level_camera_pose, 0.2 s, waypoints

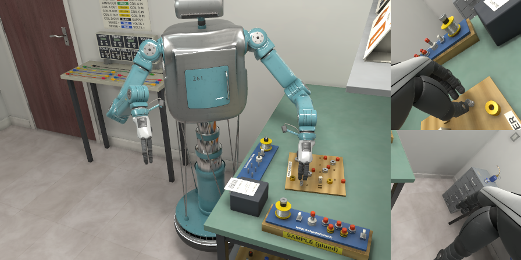R -231 757 1185, 0 100 0, 12 0 -99, 96, tips 15 -12 123, 21 106 124, 4 106 125. L 352 902 1178, 0 100 0, 16 0 99, 15, tips 15 -32 125, 23 -62 126, 6 -62 126. Base. Camera 1778, -4 49 87, 100 7 0
R442689546500600500512500401096t500500500i500500500m500500500 L588725545500600500516500599015t500500500i500500500m500500500 B500500500

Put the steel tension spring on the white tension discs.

L588727544500600500515500599015
